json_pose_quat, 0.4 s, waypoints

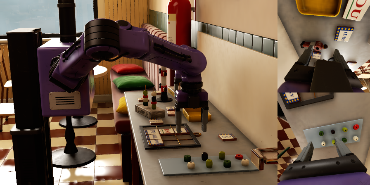R 460 -300 882, 0 0 -100, 100 3 0, 72. L 554 386 830, 2 24 -97, -100 8 0, 72. Base. Camera 230 -1532 1296, 5 97 -23, 100 -6 -2
{"right": {"position": [0.460, -0.300, 0.882], "rotation": [0.000, 0.698, 0.716, 0.000], "gripper": 0.072}, "left": {"position": [0.554, 0.386, 0.830], "rotation": [0.087, -0.672, 0.731, 0.082], "gripper": 0.072}, "base": [0.000, 0.000, 0.000]}

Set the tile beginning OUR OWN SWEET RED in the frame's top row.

{"left": {"position": [0.589, 0.479, 0.806], "rotation": [0.125, -0.659, 0.733, 0.113]}}
